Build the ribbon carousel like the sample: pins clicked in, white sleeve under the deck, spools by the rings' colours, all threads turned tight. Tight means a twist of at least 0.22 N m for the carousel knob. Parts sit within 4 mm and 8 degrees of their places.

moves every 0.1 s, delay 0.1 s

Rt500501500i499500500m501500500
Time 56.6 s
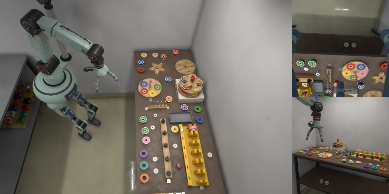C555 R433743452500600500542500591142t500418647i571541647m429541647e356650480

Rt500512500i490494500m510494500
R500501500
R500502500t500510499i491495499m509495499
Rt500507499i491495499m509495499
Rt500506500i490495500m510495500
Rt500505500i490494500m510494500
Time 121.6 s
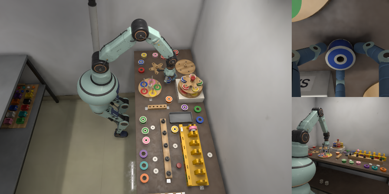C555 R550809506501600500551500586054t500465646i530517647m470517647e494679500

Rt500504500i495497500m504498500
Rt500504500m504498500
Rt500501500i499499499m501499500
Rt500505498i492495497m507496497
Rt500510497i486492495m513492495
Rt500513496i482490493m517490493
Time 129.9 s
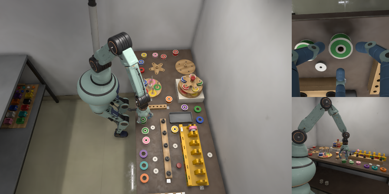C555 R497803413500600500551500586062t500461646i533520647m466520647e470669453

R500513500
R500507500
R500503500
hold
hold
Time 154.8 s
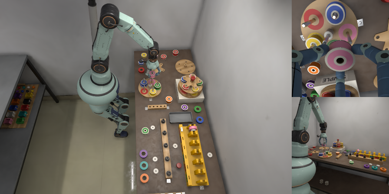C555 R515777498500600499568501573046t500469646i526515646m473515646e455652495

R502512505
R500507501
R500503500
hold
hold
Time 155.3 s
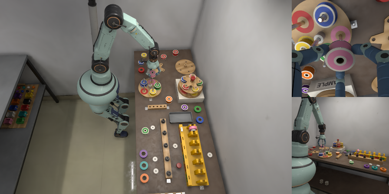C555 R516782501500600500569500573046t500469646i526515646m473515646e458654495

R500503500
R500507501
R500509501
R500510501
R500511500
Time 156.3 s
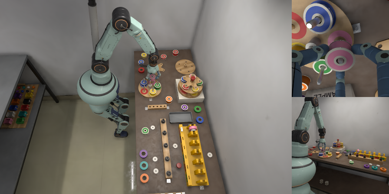C555 R516797501500600500569500573046t500469646i526515646m473515646e470660496

R499520499
R499514499
R500509500
R500505500
R500502500
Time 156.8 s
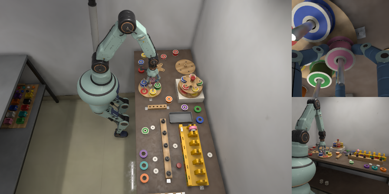C555 R516804501500600500569500573046t500469646i526515646m473515646e476663497

hold
hold
Rt500506498i493495497m509496497
R500499500t500501500i499500500m501500500
Rt500498500i502501500m498501500
Rt500496500i503502500m496502500
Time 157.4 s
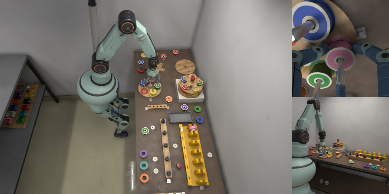C555 R516804501500600500569500573049t500468646i528516646m472517646e476663497

Rt500495500i503502500m496502500
Rt500497500
R500499500t500498500i503502500
R500495500
R500489500t500499500
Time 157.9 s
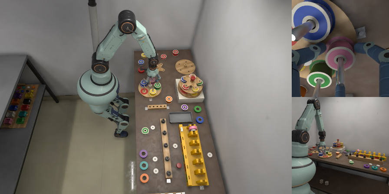C555 R516803501500600500569500573058t500463646i532518646m468518646e475663497

R500479500
R500470500
R500466501
R501467503
R509475513500498500500
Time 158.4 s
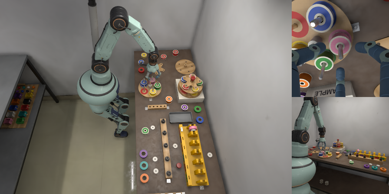C555 R516787501500600500569500573059t500463646i533519646m468518646e462656496

R517484525500496500500t500498500i501501500m498501500
R524494535500494501500
R529500542500493501500
R530503544500492500500
R530503543500492499500
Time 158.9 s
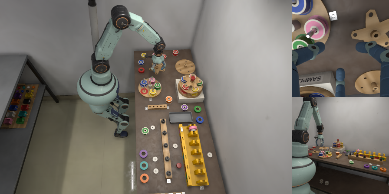C555 R529784521500600499560501580062t500461646i534520646m466519646e469660503

R529503543501493499500
R529503544501493500500
R530504544501492500500
R530504544501492500500
R530503544501493499500
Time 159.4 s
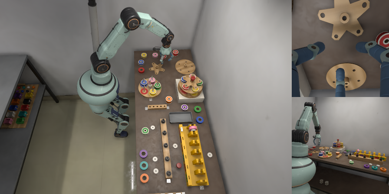C555 R545786545499600499548501588062t500461646i534520646m466519646e482671515

R529503543501493499500
R529503543500492499500
R530504544500492500500
R530503543501493500500
R530503542501493499500
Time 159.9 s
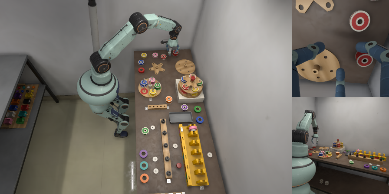C555 R562787569499600499535501594062t500461646i534520646m466519646e493690528

R528504541501493499500
R524506535501494499500
R518509526501496499500
R512511516501497499500
R506509508
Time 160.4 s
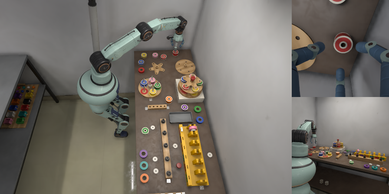C555 R573792585499600500525500597062t500461646i534520646m466519646e500716539

R502505503
R501502500
hold
hold
R500500500
R500501500
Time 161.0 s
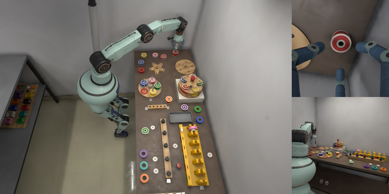C555 R573793586500600500525500597062t500461646i534520646m466519646e501717540

R500505500
R500511500
R500521501
R500529501
R500528501
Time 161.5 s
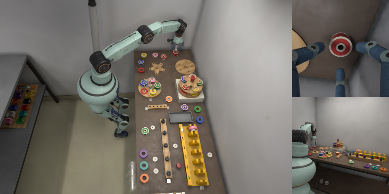C555 R573802586500600500525500597062t500461646i534520646m466519646e501722540

R500522500
R500514500
R500507500
R500503500
hold
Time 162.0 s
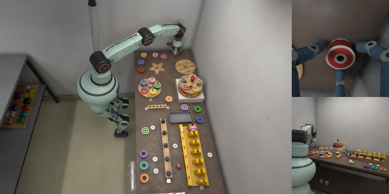C555 R573809586500600500525500597062t500461646i534520646m466519646e502725541

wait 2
Rt500504500i496497500m504498500
R501501500
Rt500504500m504498500
R500501500t500504500i496498500m504498500
Rt500504500i496498500m504498500
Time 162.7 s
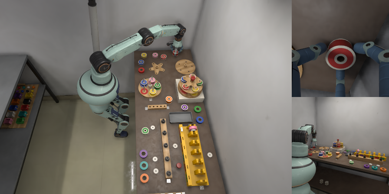C555 R573809586500600500525500597053t500465646i530517646m470517646e502726541

Rt500504500i496498500m504498500
Rt500499500i501500500m501499500
Rt500504499i494496498m506496498
R500499500t500509497i488493495m512493495
R500495500t500514495i482490493m516491493
R499489499t500513496i484491494
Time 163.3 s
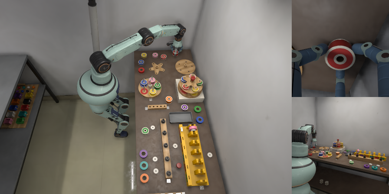C555 R573809586500600500525500597047t500468646i527515646m474515646e502725541

R495479493
R490471485
R482473472
R475480462
R471485458
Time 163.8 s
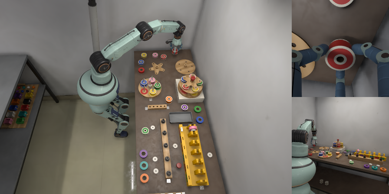C555 R568797577500600501525499597046t500469646i527515646m474515646e497699533

R470489457499499501500
R470490456
R470490456
R470490456
R470491457499499501500
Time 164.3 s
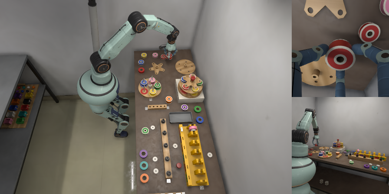C555 R551790553501600500524499597046t500469646i527515646m474515646e486676518

R470491457
R470490456
R471490456
R471490457500499500500
R471490457
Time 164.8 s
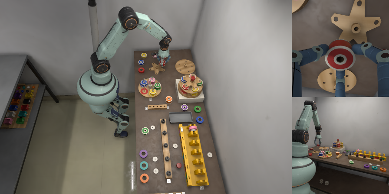C555 R535785529500600500523500597046t500469646i527515646m474515646e473662505

R470490456
R471490456
R471490457
R471490457499499501500
R471490456
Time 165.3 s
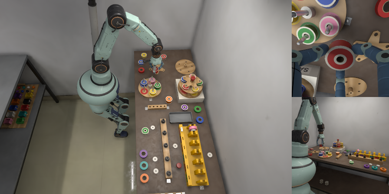C555 R519779505501600501522499597046t500469646i527515646m474515646e456653495

R471490457
R471491457
R474496461
R478503466500499501500
R486510476
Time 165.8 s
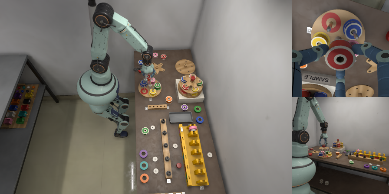C555 R503776483501600501521499598046t500469646i527515646m474515646e444649492

R493515487
R497513495
R500507499499500500500
hold
hold
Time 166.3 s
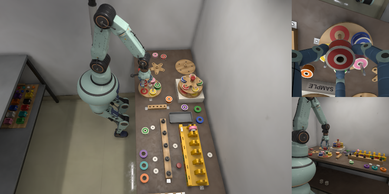C555 R500781477500600500521500598046t500469646i527515646m474515646e448650491

hold
R500503500
R500507500i485490494m515493495
R500509500
R500510500
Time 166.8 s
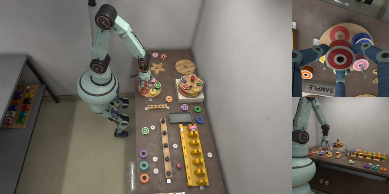C555 R500784477500600500521500598046t500469646i527515646m474515646e450651490

R500512500
R500514499
R500519499
R500524499
R500525499
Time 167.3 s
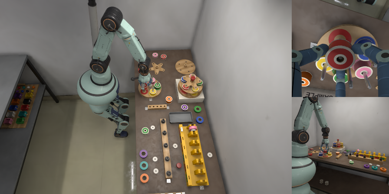C555 R500793477500600500520500598046t500469646i527515646m474516646e459654488

R500524500
R500520500
R500514500
R500509500i484491494m514491495
R500505500
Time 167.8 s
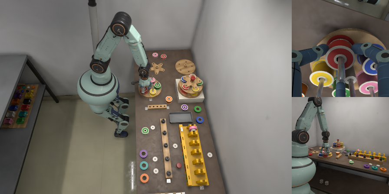C555 R500803477500600500521500598046t500469646i527515646m474515646e469659486

R500502500
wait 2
Rt500506498i492495497m507496497
R500499500t500501500i499500500m501500500
Rt500498500i502501500m498501500
Rt500496500i503502500m497502500
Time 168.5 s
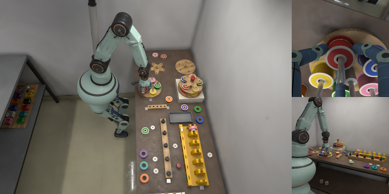C555 R500803477500600500521500598049t500467646i528516646m472516646e469659486

Rt500496500i503502500m497502500
hold
Ri502501500m497502500
R500495500t500499500i502501500
R500489500
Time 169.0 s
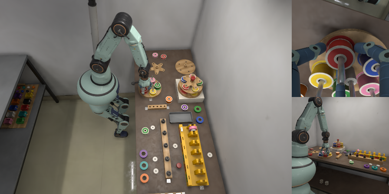C555 R500802477500600500521500598057t500463646i532518646m468518646e468659486

R499479500t500499500
R499470500m499500500
R500464500
R503464502
R513469509
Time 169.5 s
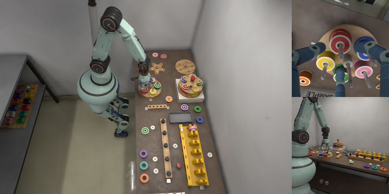C555 R500786477500600500521500598059t500463646i532519646m467519646e452652490

R525475518t500505500i495497500m505497500
R535486526t500511500i490494500m510494500
R541496530t500505500i496498500m504498500
R543502532t500503499i495497499m505497499
R542504532500499500500t500504500i497498500m503498500
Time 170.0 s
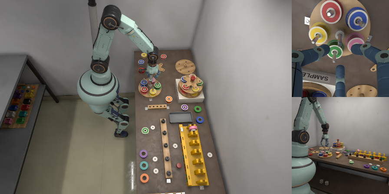C555 R519780491500600500521500598044t500470646i526515646m474515646e459654493

R542504532t500503500i496498499m504498499
R543504532t500507498i491495497m509495497
R542503531t500501500i499499500m501499500
R542503531t500505499i494497499m506497499
R542504531t500499501i501500501m499500501
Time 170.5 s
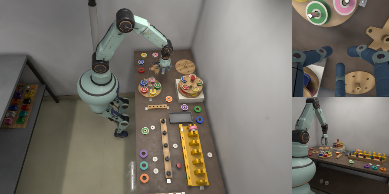C555 R542782509499600499520501598031t500476645i520511645m480511645e476664499

R543504532t500505499i494497498m506497498
R542503531500499499500t500497502i504502502m496502502
R542503531t500497501
R542503532i505503502m495503502
R543504532
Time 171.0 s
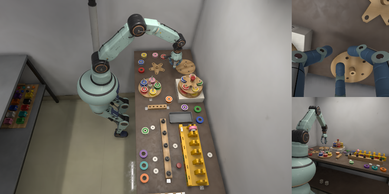C555 R566783527499600499519501598034t500474646i521512646m478512646e492679508

R542504531
R542503531
R540504529
R535506526501499499500
R525509518
